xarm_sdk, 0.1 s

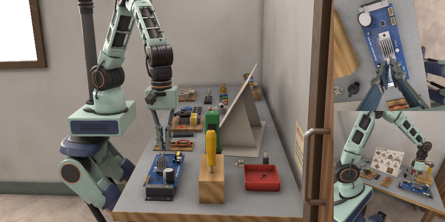R 318 -373 110, 0 -1 -100, -100 0 0, 7. Base. Camera 523 -1532 556, -16 95 -28, 99 15 -5
arm.set_servo_cartesian([317.8, -372.9, 110.0, 179.8, -0.4, -89.8])
arm.set_gripper_position(46)
base.move(0.0, 0.0, 0.0)

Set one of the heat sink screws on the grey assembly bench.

arm.set_servo_cartesian([320.7, -327.2, 109.8, 179.7, 0.1, -89.7])
arm.set_gripper_position(0)
base.move(0.0, -0.2, 0.0)
